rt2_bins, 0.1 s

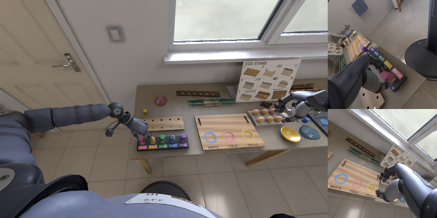R 439 -380 1142, 0 0 -100, 100 0 0, 29, tips 15 25 124, 23 69 125, 6 69 125, -10 40 66, -22 39 59. L 381 181 873, -3 1 -100, 11 99 1, 34, tips 15 -22 125, 24 -71 125, 6 -71 125, -10 -41 66, -22 -39 59. Base. Head 9 53. Camera 123 12 1505, 60 9 -79, 15 -99 0

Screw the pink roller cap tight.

0 128 128 128 128 128 128 178 128 128 128 128 128 128 128 128 128 128 128 128 128 128 128 128 127 128 127 128 157 166 128 128 128 128 128 128 128 128 128 128 128 128 128 128 128 128 128 128 128 128
